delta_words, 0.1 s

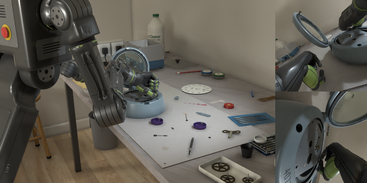R 65 487 1338, 76 61 -23, 29 0 96, 0, tips 18 39 106, 19 53 108, 6 43 72, -10 41 63, -22 39 57. L -155 529 1472, 37 93 -1, -79 31 -53, 3, tips 17 -34 107, 18 -60 107, 6 -43 74, -10 -40 66, -21 -39 59. Base. Camera 554, -1 33 94, 100 4 0

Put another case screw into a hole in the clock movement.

R right 0 tipaway 0t500501499i500499499m500500500r500500500l500500500 L right 0 open 1t500500500i500500500m500500499r500500500l500500500 B500500500
